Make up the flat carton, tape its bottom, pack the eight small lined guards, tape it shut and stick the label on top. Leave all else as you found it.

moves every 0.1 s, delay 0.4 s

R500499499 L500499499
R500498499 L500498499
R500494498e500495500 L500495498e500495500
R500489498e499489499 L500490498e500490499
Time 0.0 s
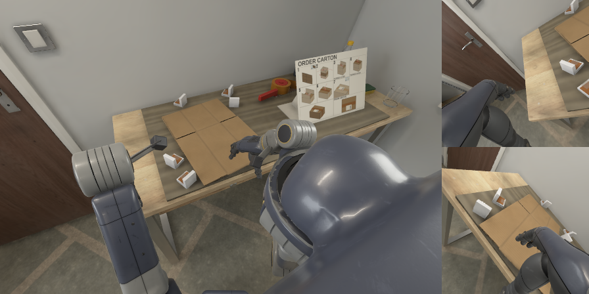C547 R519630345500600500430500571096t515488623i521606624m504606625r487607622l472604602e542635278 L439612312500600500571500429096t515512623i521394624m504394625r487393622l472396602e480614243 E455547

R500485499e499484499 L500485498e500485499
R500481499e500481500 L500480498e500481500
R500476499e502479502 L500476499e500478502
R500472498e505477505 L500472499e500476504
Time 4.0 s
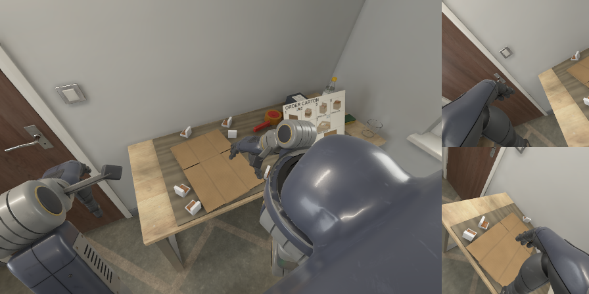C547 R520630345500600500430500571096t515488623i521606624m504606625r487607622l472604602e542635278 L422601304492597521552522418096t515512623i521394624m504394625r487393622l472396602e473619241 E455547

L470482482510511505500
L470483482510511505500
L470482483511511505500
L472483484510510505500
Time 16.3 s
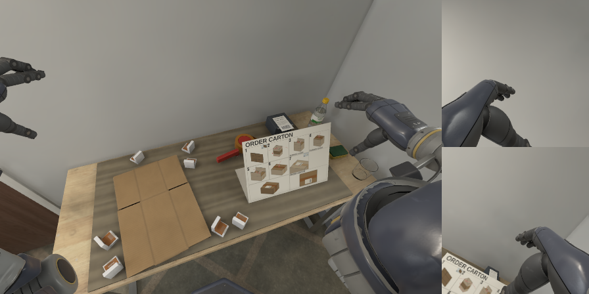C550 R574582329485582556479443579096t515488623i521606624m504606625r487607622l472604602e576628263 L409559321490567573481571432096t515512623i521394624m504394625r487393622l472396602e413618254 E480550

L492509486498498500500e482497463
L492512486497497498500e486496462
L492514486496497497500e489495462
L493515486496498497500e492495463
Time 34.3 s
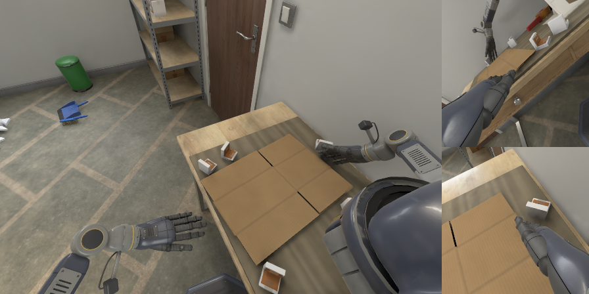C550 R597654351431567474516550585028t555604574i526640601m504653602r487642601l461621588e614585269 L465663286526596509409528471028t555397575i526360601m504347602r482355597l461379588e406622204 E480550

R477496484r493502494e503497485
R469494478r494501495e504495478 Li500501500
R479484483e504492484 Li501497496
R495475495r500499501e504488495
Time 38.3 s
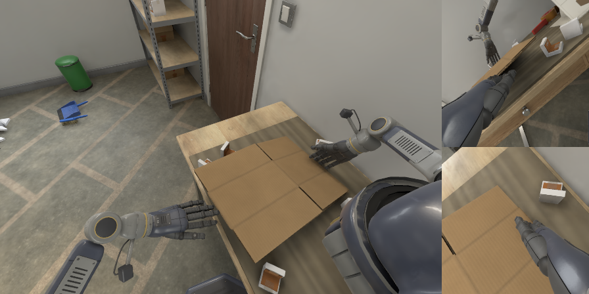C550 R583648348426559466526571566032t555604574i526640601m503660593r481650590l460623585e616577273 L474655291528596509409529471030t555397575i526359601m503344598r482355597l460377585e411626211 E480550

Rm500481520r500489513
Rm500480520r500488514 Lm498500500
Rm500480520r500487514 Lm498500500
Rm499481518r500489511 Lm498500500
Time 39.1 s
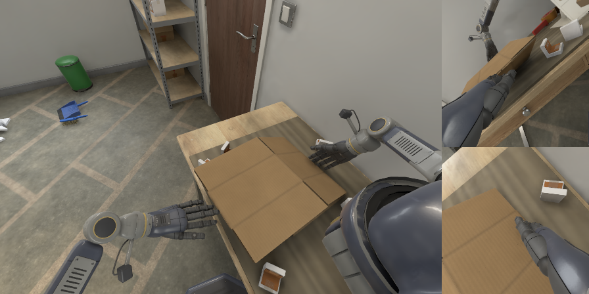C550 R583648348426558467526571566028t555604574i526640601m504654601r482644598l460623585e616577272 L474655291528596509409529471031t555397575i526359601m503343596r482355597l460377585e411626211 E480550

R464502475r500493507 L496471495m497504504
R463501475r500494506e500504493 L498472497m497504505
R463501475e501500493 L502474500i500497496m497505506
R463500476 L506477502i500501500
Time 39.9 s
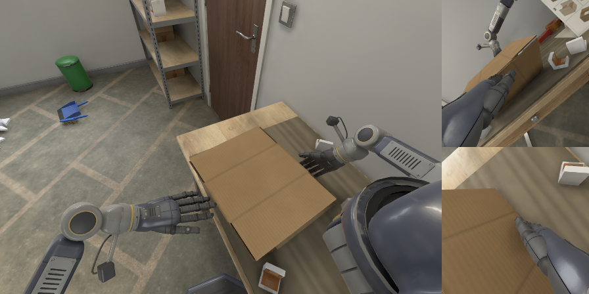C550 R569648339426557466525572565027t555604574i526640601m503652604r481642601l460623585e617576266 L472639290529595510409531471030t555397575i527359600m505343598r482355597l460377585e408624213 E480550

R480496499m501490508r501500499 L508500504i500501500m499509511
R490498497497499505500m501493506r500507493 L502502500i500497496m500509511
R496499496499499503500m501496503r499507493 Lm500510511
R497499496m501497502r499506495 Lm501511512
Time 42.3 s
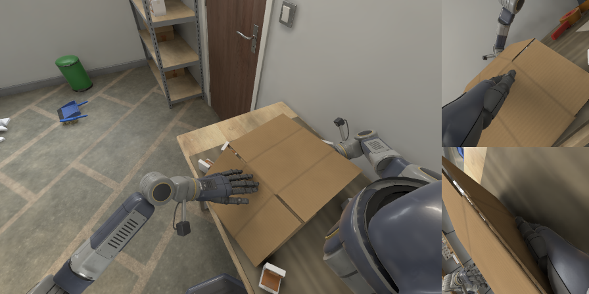C550 R569640344413480456465590527026t554604574i526640602m504652603r483643599l460623585e602593292 L505645311531595510410532471027t555397575i526360601m510349605r482355597l460377585e415623246 E480550

Rt501500501m499502498r496509488 L501508499m495511510
Rt502499501 Lm494511510
Ri500500499m499502497
Ri500500499 Lm493511511
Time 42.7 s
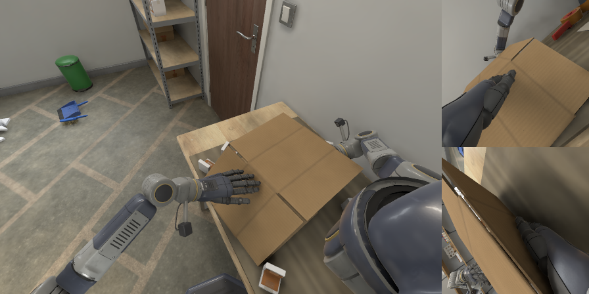C550 R569640345413478456465590526027t555604574i526639602m504653602r482644599l460623585e600593294 L506645312532594511410534471028t555397575i526360601m509348603r482355597l460377585e416624245 E480550

Rt501499500i500500499 Lm493512512
Ri501503496m499501499 Lm492512512
Rt500500499 Lm491512511
Rt500501500
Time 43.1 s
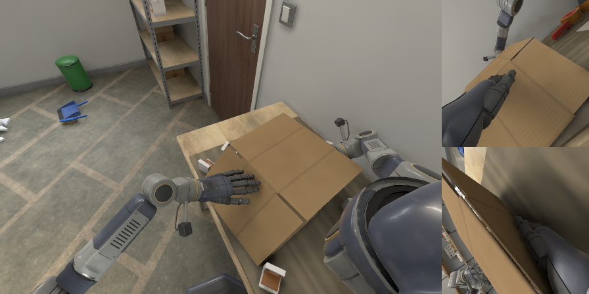C550 R569640345413478456464590526029t557603575i526641600m504654601r482644599l460623585e600593294 L506645312532594511410534472028t555397575i526360601m509347602r482355597l460377585e416624245 E480550

Lm492512511
Ri500503496 Lm492512511
Rt499500501 Lm492512511
Rt499500501 Lm491512512
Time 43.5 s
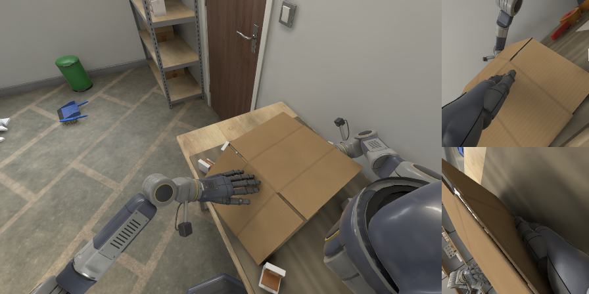C550 R569640345413478456465590526028t556603574i527640601m504654601r482644599l460623585e600593294 L506645312532594511410534472028t555397575i526359601m507346602r482355597l460377585e416624245 E480550

Rm500501499r497509487
Rt499500500
Rr497508487 Li500501500
Rt498500500r497507488 Li500497496m491511511
Rt499500500r497507489 Lm492511510
Rt498501500r497510484
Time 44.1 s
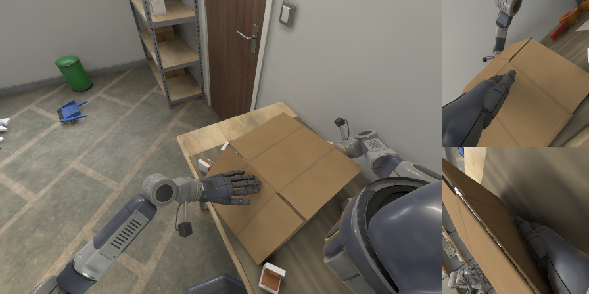C550 R569639345413478456464590526029t558603574i526640601m504653602r482644599l460623585e600593294 L506645311532594511410533473029t555397575i526359601m505346602r482355597l460377585e416624246 E480550

Rm499501499 Lm492511510
Rr497510483 Lm492512511
Rt501500501r497510483
Rt501499501r497509483 Li500501500m492513511
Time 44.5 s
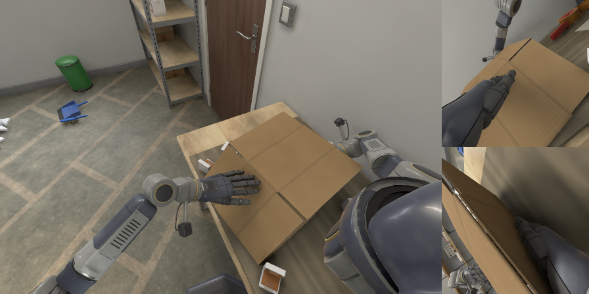C550 R569640345413478456464590526028t554604574i526641601m505653602r483644599l460623585e600593295 L506645311531594511410533473028t555397575i526360601m504346602r482355597l460377585e416624246 E480550

Rt501499501r497508484 Li501497496
Rt499500500r497507486
Ri500499500r497507488 Lm493514512
Rt501500500i500503496 Lm493512512
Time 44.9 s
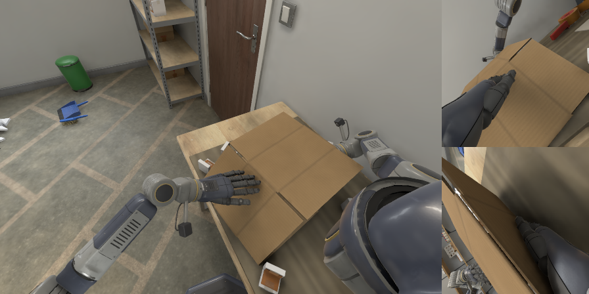C550 R569639345413478456464590526028t556604574i526641601m504654602r482644599l460623585e600593295 L506645311531594511410533473029t555397575i526359601m504346602r482355597l460377585e416624246 E480550

Rm499501499r496508490
Rt503499500r496508491 Li500501500
Li500497496m493513513
Rr497508492
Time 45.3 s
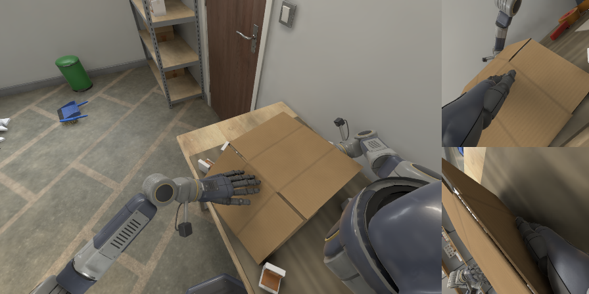C550 R569640345413478456464590526026t553605575i526639603m505653602r483644594l460623585e600593295 L506645311531594511410533473029t555397575i527359600m504347601r482355597l460377585e416624246 E480550

Rm500502498
Ri500499500r497508492
Ri501503496m500501499 Li500501500m494514512
Rm499499501r496507492 Li500497496
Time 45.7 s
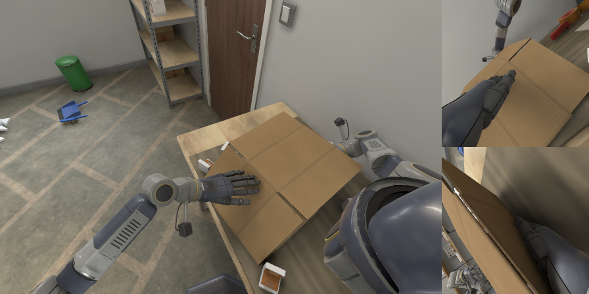C550 R569640345413479456465590526028t556604574i526641601m504653602r482644594l460623585e600593295 L506646311531594511410533473028t555397575i526360602m504346601r482355597l460377585e416624246 E480550

Lm494513512
Rt499500500m499501498r496507492 Lm494514513
Ri500503496m500501498r496507492 Lm495514513
Ri500499500m501501499r496508490 Li500501500
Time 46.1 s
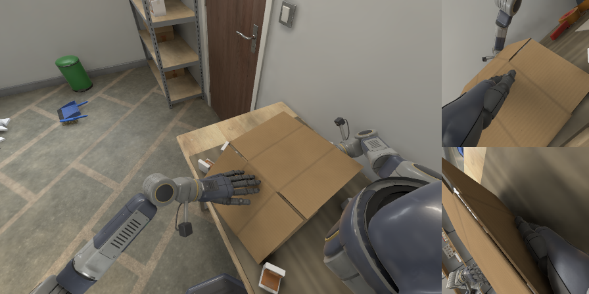C550 R569639345413479456465590526028t556604574i526639602m505654602r483644597l460623585e600593295 L506645311531594511410533472028t555397575i526360601m504346601r482355597l460377585e416624246 E480550

Ri500503496r496508488
Rt501500500r495507490 Li501497496m495515514
Rr495508488
Rt502499500m500499500
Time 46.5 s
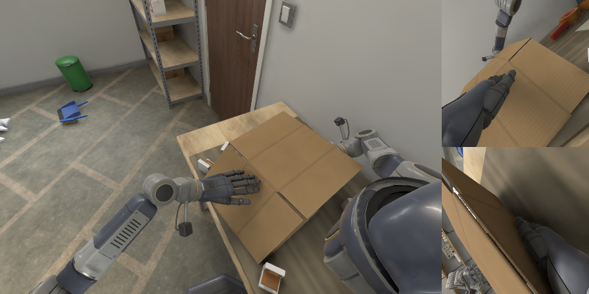C550 R569640345413480455465590526027t554604574i527641600m504653602r483644599l460623585e600593294 L506645311531594511410533472029t555397575i526359600m504346601r482355597l460377585e415624246 E480550

Rt502499500i500499500m500500499
Ri500503496r495509487 Lm495515515
R495502497503500497500m500501499 L496504498i500497496
R492502495505500494500r495509486 L491498495m496516515
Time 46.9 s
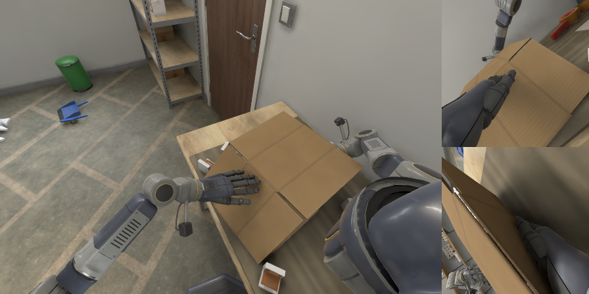C550 R569640345413479455465590526028t555604574i526641600m505653602r483644599l460623585e600593294 L506645311531594511410533472028t555397575i526360602m504346601r482355597l460377585e415624246 E480550

R488502492506500491500e519491476 L486492491m496514513
R486502490507500488500i500499500 L481486488m498514512e487494499
R485504490508500487500i501502497r496509486 L478484486m499508506
R485505490509500486500t499500500i501503496r496505491 L477484485m500503502
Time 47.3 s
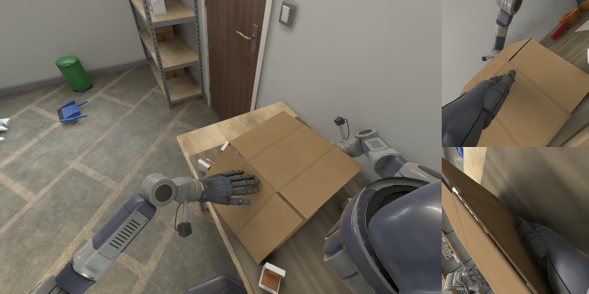C550 R568640344413482455467590528028t555604574i526641601m505653602r482644599l460623585e601593293 L505645311531594511410533472028t555397575i526360601m503347603r482355597l460377585e415624245 E480550

R484506489509500486500r496508486 L476485485m500500499
R484506489509500487500t499501500r496506491 L476486484m501496497
R485506489509500487500r496506490 L475488483m503492493
R486507490508500488500i500503496r496505490 L474492483m504490491
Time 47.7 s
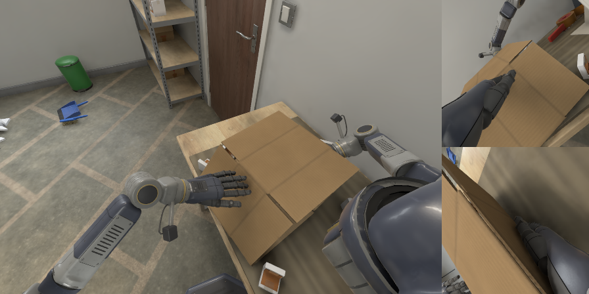C550 R564640342411499454480591536028t556603574i526639602m505654602r482645598l460623585e609588283 L498639307528596510409530471022t555397575i526360601m500360615r482355597l460377585e411623242 E480550

R488507491507500490500r496508485 L473495483m503491491e493500476
R490506492505500493500t501500500r497507487 L473498483e494500474
R494504495503500496500r497505490 L474500482
Rr497505491e501497499 L474503482
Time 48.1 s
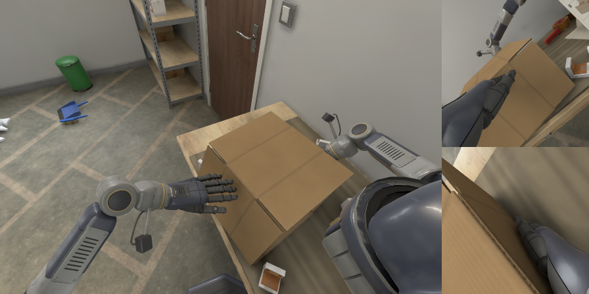C550 R557642338414527456502587550028t556604574i527640601m505653602r482645597l460623585e614583273 L487633299527596509409528471024t555397575i526360601m502354609r482355597l460377585e408623235 E480550

Rt501500500r497505493 L474504482
Rt499500500r498504496 L474504482
Rt499500500r498504497 L480503486
Rt497501500r498503497 L490502493
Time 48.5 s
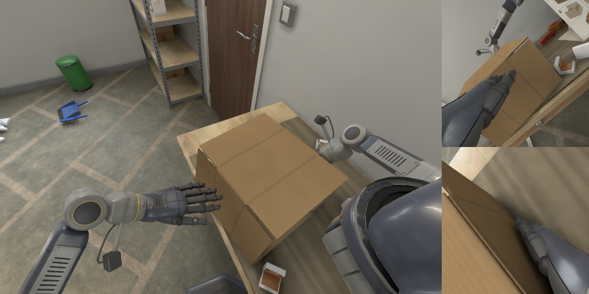C550 R554644336418539459511582556028t556604574i526640601m505653602r481648590l460623585e616580269 L475632292527596509409528471028t555397575i526360601m504347602r482355597l460377585e407624223 E480550

Rt499500500r498503498
R500503499r498502498
Rt501500500r498502498
hold
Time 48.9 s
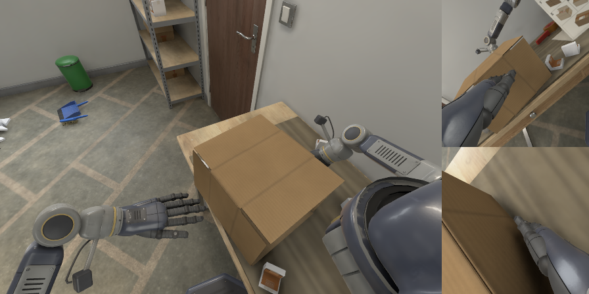C550 R554644336418539459511582556028t557603574i526640601m505653602r481649590l460623585e616579270 L466634286527596509409528471028t555397575i526360601m504347602r482355597l460377585e408624211 E480550

Rr498502497
Rr498501499 L500501501
Rr498500499
Rr498500500
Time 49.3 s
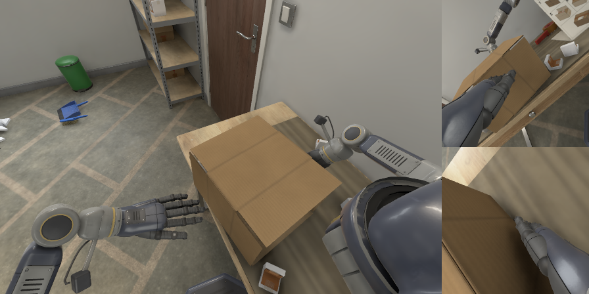C550 R554644336418540459512582556028t556604574i526640601m505653602r482649593l460623585e616579270 L465634286526596509408528471028t555397575i526359601m504347602r482355597l460377585e407624210 E480550

Rr498500500 Li500501500
Rr498499501 Li500497496
Rr498498502
hold
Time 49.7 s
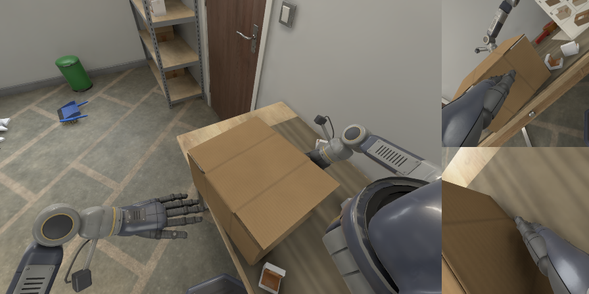C550 R554644336418540459512582556028t556604574i526640601m505653602r482648593l460623585e616579270 L465634286526596508408528471028t555397575i526359601m504347602r482355597l460377585e407624211 E480550

Rr498497503
R501497500499499503500 L499496498
R512484507497499506500 L494483495
R523471514495500509500r500499501 L489472492i500501500
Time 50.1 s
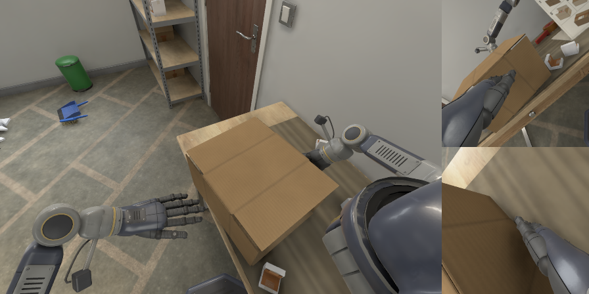C550 R555644336418540459512582556028t556604574i526640601m505653602r482647594l460623585e616579270 L465634286526596508408528471028t555397575i526360601m504347602r482355597l460377585e407624211 E480550

R528466516495500509500r502500501 L487468490i501497496
R524470514496500507500r502500500e498491517 L488472491
R512482507498499504500r501500500e499492510 L493484494
R503494501
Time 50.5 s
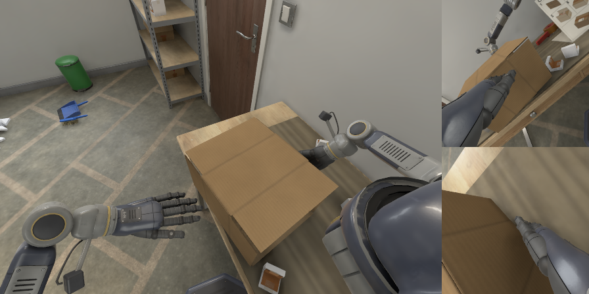C550 R558639338416535458508584554028t556604574i526641601m505653602r480645597l460623585e616578270 L464629284526596509408528471028t555397575i526359601m504347602r482355597l460377585e406623211 E480550

Ri500499500 L500500499
Ri500503496 Li500501500
Li500497496 B498500501
B489499505
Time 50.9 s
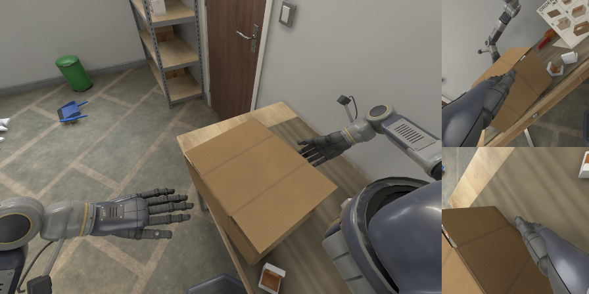C550 R566629343414526456500587550028t556604574i526641601m505653602r482644597l460623585e615575275 L460620282526596509408528471028t555397575i527359600m504347602r482355597l460377585e401619212 E480550

B474497511
B459495516
Li500501500 B450493520
Ri500499500 Li500497496 B448493521
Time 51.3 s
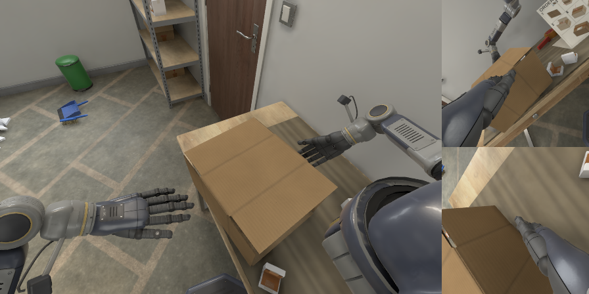C551 R566629343414526456500587549028t556604574i526640601m505653602r482645597l460623585e615575275 L460620282526596508408528471028t555397575i526360602m504347602r482355597l460377585e401619213 E480550

Ri501503496 B452494520
B461495516
R496502504499500500500 Li501497496 B476497510
R497501503 Li500501500
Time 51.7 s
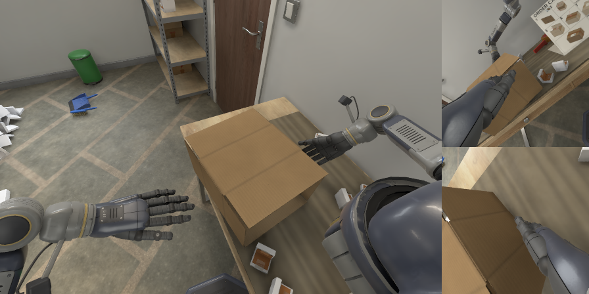C550 R567629342414526456500587550028t556604574i526641601m505653602r482645597l460623585e615575276 L461619281526596509408528471027t555397575i526361602m504347602r482355597l460377585e400620216 E480550

Ri500499500 Li501497496
Ri500503496
hold
Li500497496
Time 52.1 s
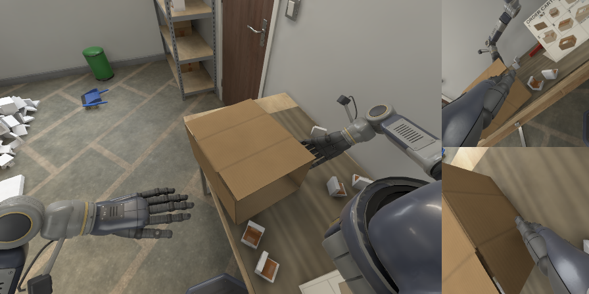C550 R566629344414525456500587550028t556604574i527641601m505653602r482645597l460623585e614576278 L460619283526596509408528471028t555397575i526359601m504347602r482355597l460377585e399620215 E480550

hold
Li500501500
Ri500499500 Li500497496
Ri500503496
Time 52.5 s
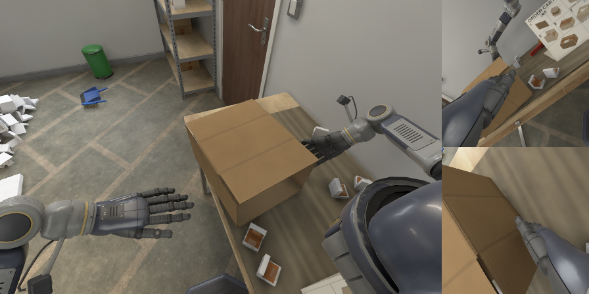C551 R566629343414525456500587549028t556604574i526640601m505653602r482645597l460623585e616575275 L460620282526596508408528471028t555397575i527359600m504347602r482355597l460377585e401619212 E480550

hold
R498498502499500499500 L501499499499498499500
R492496513494501494500 L503498503496493495500
R486495524490502490500i500499500 L504498507494489491500i500501500
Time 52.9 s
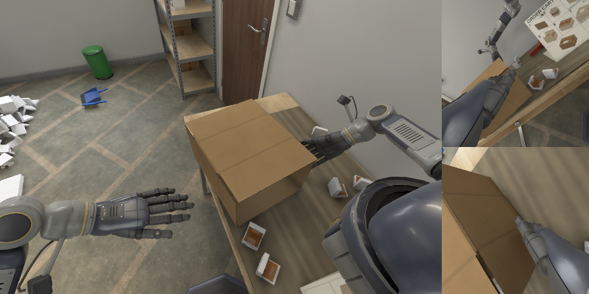C550 R566629343414525456500587549027t556604574i526639602m505653602r482645597l460623585e615575276 L460620282526596508408528471028t555397575i526360602m504347602r482355597l460377585e401619213 E480550

R483494529489503489500i501503496 L504498509493487489500i501497496
R482494530488503489500e480481543 L505497509493487489500
R483494528488503489500 L505497508493487489500
R484494528489502488500 L505497508493487490500i500497496
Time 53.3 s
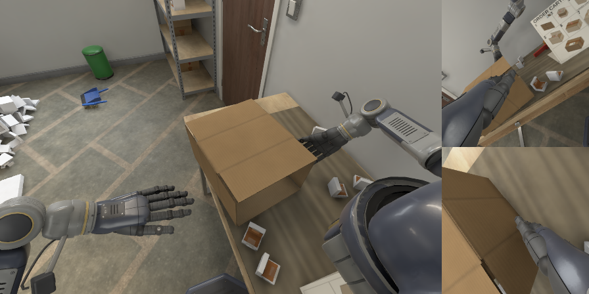C550 R565629346415527455504589546028t556604574i526641600m505653602r482645597l460623585e614574280 L461619283529595507411530466028t555397575i526359600m504347602r482355597l460377585e402620213 E480550

R484494528489502488500i500499500 L506497508493487490500i500501500
R483495528488503489500 L506498508493487490500i500497496
R483495527489503490500i500503496 L505499508493487490500
R485495524490502491500 L505498508493488490500
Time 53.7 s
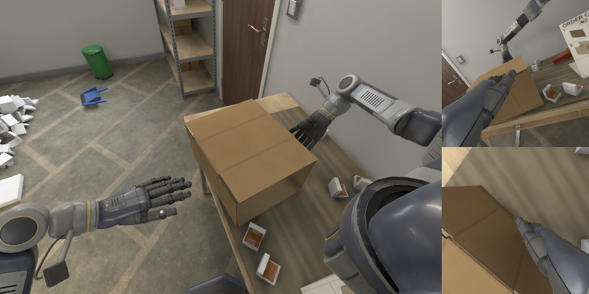C550 R557627360418533453523594526028t556604574i527641600m505653602r482645597l460623585e606566298 L464618287545589504428539443028t555397575i527359600m504347602r482355597l460377585e409625210 E480550

R490496514494501494500 L506498507493488490500e519506495
L506499507493487490500i500501500e519505493
L506499507493487490500i500497497e513502490
L506499506493487490500e497496487
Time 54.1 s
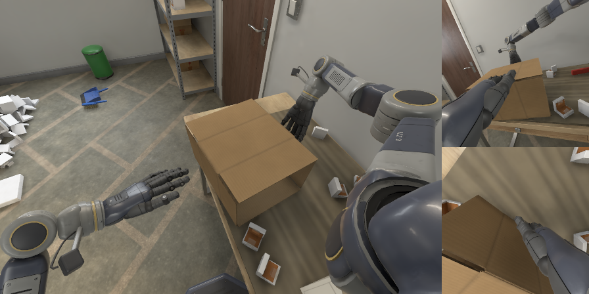C550 R550625373422538450539592509027t556604574i526639602m505653602r482645597l460623585e588564316 L467617292558582504447541426028t555397575i526359601m504347602r482355597l460377585e418629208 E480550

L505500506493487490500e484491484
L505501506493487489500i500500499e479489485
L505501507493487489500i500500499e479489488
L505501507493487490500i501500500e481489492
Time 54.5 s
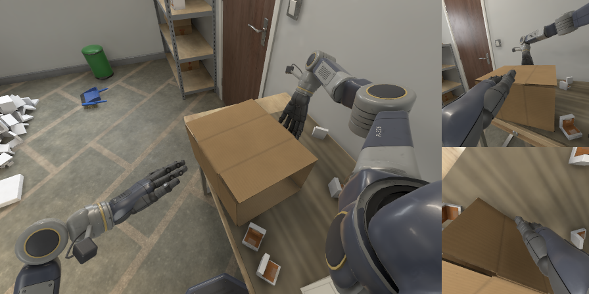C550 R549624375423539449542591505028t556604574i526640601m505653602r482645597l460623585e579565322 L471616296569572508469539413028t555397575i526359601m504347602r482355597l460377585e425631205 E480550

L506500506493487490500i501497496e484491495
L507500506493487489500e489494497
L507501507493486489500i500500499e495497499
L506501507492486490500i500501500e501500500
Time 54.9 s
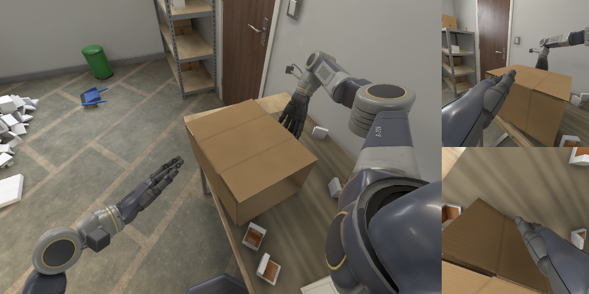C550 R549624375423539449542591505028t556604574i526640601m505653602r482645597l460623585e579565322 L474616300577562514492531405028t555397575i526360601m504347602r482355597l460377585e418626198 E480550

L506501506492487489500i500497496e508503500
L507500506493487489500i500495494e512506500
L507501506493487490500e514508502
L506500506492487490500e515508503
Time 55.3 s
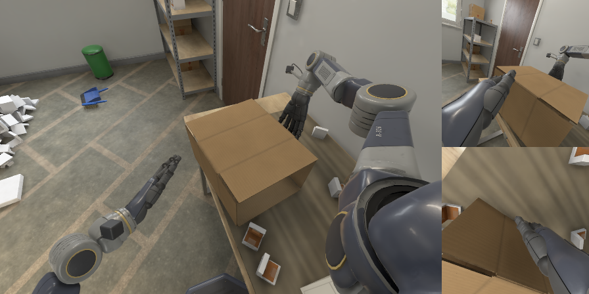C550 R549624375423539449542591505028t556604574i526640601m505653602r482645597l460623585e579565322 L477616303582552524516520403027t555397575i527361602m504347602r482355597l460377585e412623197 E480550

L506500507492487489500e515508505
L507501507492487489500e515508508
L508501507492486490500i500501500e514509510
L508500507493486490500i501497496e513508513
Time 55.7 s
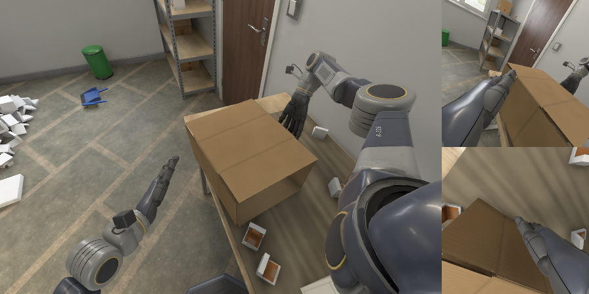C550 R549624375423539449542591506028t556604574i526640601m505653602r482645597l460623585e579565322 L480616307584542535537505407028t555397575i526359601m504347602r482355597l460377585e417625197 E480550

L508500508493487490500e512508515
L507500508493487489500e512508517
L507500507493487489500i500497496e514507518
L507501507492487490500i500501500e517507518
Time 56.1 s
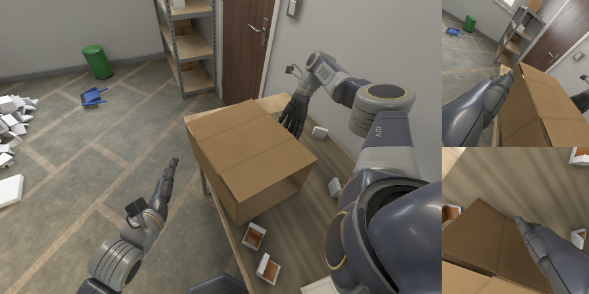C550 R549624375423539449542591505028t556604574i526640601m505653602r482645597l460623585e579565322 L483616311581533548554487417027t555397575i526361602m504347602r482355597l460377585e423629200 E480550

L506501508492487490500i500497496e520506518
L506501508493487489500e524506516
L505502509492487489500e529506513
L504502509491488490500
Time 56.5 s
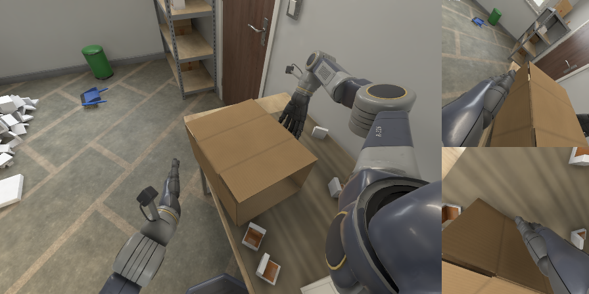C550 R549624375423539449542591505028t556604574i526640601m505653602r482645597l460623585e579565322 L486616316575526560566469431028t555397575i527359601m504347602r482355597l460377585e428632207 E480550

L503502509489493491500
L501501508487498492500i500501500e548500509
L500500504491500495500i500497496e536498506
hold
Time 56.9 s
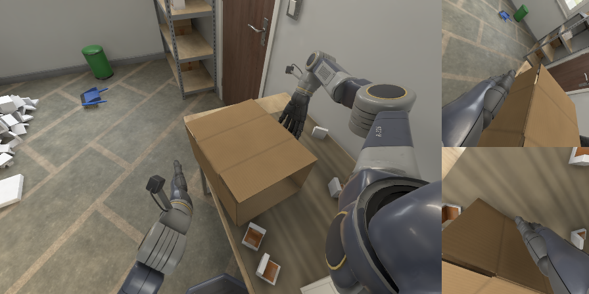C550 R549624375423539449542591505028t556604574i526640601m505653602r482645597l460623585e579565322 L488617320566523571571450450028t555397575i526359600m504347602r482355597l460377585e438634213 E480550

L498500499
L498500499500500500500
Li500501500
L500499499499500499500i501498497
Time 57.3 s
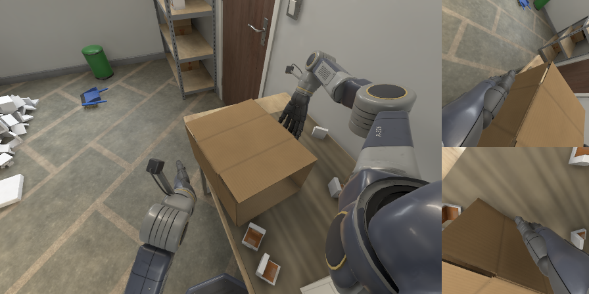C550 R549624375423539449542591505028t556604574i526640601m505653602r482645597l460623585e578565322 L489618323566527570567437461028t555397575i526360602m504347602r482355597l460377585e454634217 E480550

L500500503493500496500i501497496e529495506
L499502507487500493500
L500503510485500491500e560482521
L499502510484500491500e557476526
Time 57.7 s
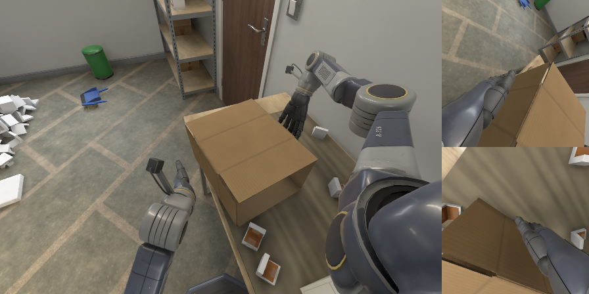C550 R549624375423539449542591506028t556604574i526640601m505653602r482645597l460623585e579565322 L489618324566527570567437461028t555397575i526360601m504347602r482355597l460377585e455634217 E480550

L499502510484500491500i500497496e551471531
L498503511484500491500e546467534
L498504510484500491500e541463536
L498503510484500491500e532461537
